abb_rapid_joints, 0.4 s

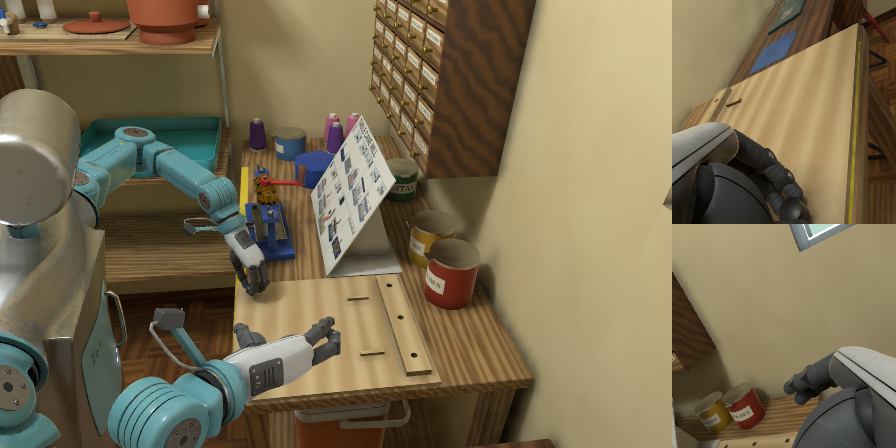R joints 44 35 17 138 75 -91 81, 443 -197 1148, 17 90 -40, 98 -18 2, 96, tips 15 -12 123, 21 106 124, 4 106 125. L joints 79 79 -81 131 78 -47 1, 412 235 874, 0 0 -100, -62 79 0, 13, tips 15 -34 124, 24 -62 125, 6 -62 124. Torso joints 235. Base. Camera 393 -677 1616, 20 82 -54, 98 -22 3
T_ROB_R: MoveAbsJ [43.6,35.3,16.5,138.3,75.5,-90.7,81.0], vmax, fine, tool0;
T_ROB_R: g_MoveTo 96.0;
T_ROB_R: Set_thumb [15.0,-12.0,123.1];
T_ROB_R: Set_index [21.2,105.6,124.3];
T_ROB_R: Set_middle [4.0,106.3,125.3];
T_ROB_L: MoveAbsJ [79.0,78.6,-80.6,131.4,77.8,-46.8,1.5], vmax, fine, tool0;
T_ROB_L: g_MoveTo 13.3;
T_ROB_L: Set_thumb [15.2,-33.8,123.6];
T_ROB_L: Set_index [23.5,-62.3,125.3];
T_ROB_L: Set_middle [6.0,-62.0,123.9];
Set_torso [235.3];
Set_base [0.0,0.0,0.0];

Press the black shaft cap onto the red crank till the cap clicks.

T_ROB_L: MoveAbsJ [86.0,84.6,-72.9,131.5,87.5,-55.6,4.7], vmax, fine, tool0;
T_ROB_L: g_MoveTo 0.0;
T_ROB_L: Set_thumb [16.3,-44.9,120.5];
T_ROB_L: Set_index [22.0,-53.6,122.7];
T_ROB_L: Set_middle [6.0,-58.0,122.9];
Set_base [0.0,0.1,0.0];
